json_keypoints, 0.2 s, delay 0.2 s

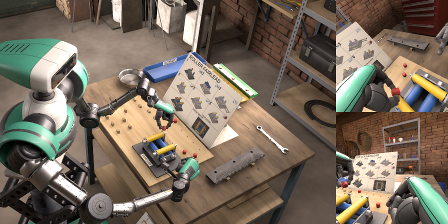R 557 89 122, -26 76 -59, 71 56 42, 0, tips 21 44 80, 18 46 124, 6 44 75, -10 40 66, -23 39 59. L 455 250 157, 1 -19 -98, -96 -27 4, 5, tips 16 -33 124, 16 -60 125, 6 -45 63, -10 -43 56, -22 -41 51. Base. Camera 497 -1088 1417, -2 75 -66, 99 9 8
{"right": {"points": [587.6, -2.5, 192.5, 549.4, 83.5, 117.4, 563.7, 94.8, 125.7], "thumb": [21.3, 43.9, 80.3], "index": [17.8, 46.5, 124.1], "middle": [5.8, 43.6, 74.9], "ring": [-9.7, 39.8, 65.8], "little": [-22.6, 38.8, 59.4]}, "left": {"points": [453.4, 273.5, 274.4, 442.8, 247.1, 157.2, 467.0, 253.9, 156.1], "thumb": [15.5, -32.5, 124.0], "index": [15.6, -60.2, 125.0], "middle": [6.5, -45.1, 62.5], "ring": [-10.3, -43.0, 55.7], "little": [-21.7, -41.4, 51.2]}, "base": [0.0, 0.0, 0.000]}

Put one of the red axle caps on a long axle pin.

{"right": {"points": [587.5, -2.4, 192.2, 549.2, 83.5, 116.9, 563.7, 95.0, 125.4], "thumb": [21.9, 44.4, 80.5], "index": [17.4, 48.2, 125.0], "middle": [5.8, 43.6, 74.8], "ring": [-9.7, 39.8, 65.7], "little": [-22.6, 38.8, 59.3]}, "left": {"points": [431.4, 317.6, 253.5, 423.2, 266.5, 144.8, 440.7, 275.5, 141.1], "thumb": [14.5, -42.5, 121.0], "index": [17.1, -49.6, 121.4], "middle": [6.4, -45.1, 62.4], "ring": [-10.5, -43.4, 55.4], "little": [-21.3, -41.4, 51.2]}, "base": [0.1, 0.0, 0.000]}
